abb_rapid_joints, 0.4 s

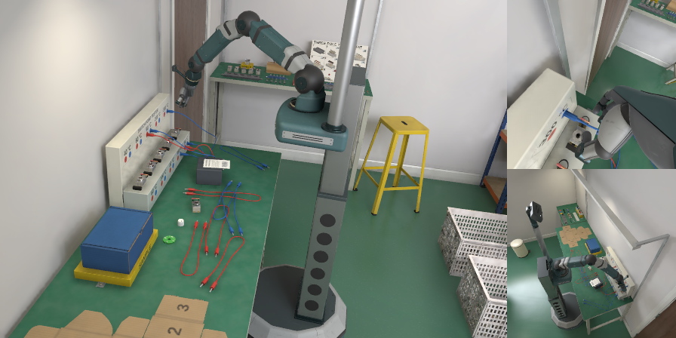R joints 26 57 78 27 71, 667 -254 1019, 30 49 -82, 5 -87 -50, 25, tips 16 19 107, 16 74 108, 6 44 74. Torso joints 830. Base. Camera -49 1718 1824, 15 -87 -47, -97 -21 8
MoveAbsJ [25.9,57.2,77.9,27.1,71.4], vmax, fine, tool0;
g_MoveTo 24.7;
Set_thumb [16.3,19.3,106.6];
Set_index [16.4,74.5,107.9];
Set_middle [6.1,43.6,74.0];
Set_torso [830.3];
Set_base [0.0,0.0,0.0];

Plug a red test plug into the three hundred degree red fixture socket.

MoveAbsJ [22.1,44.8,98.6,15.9,62.4], vmax, fine, tool0;
g_MoveTo 25.1;
Set_thumb [16.3,19.0,107.3];
Set_index [16.4,74.6,107.8];
Set_middle [6.1,44.0,73.3];
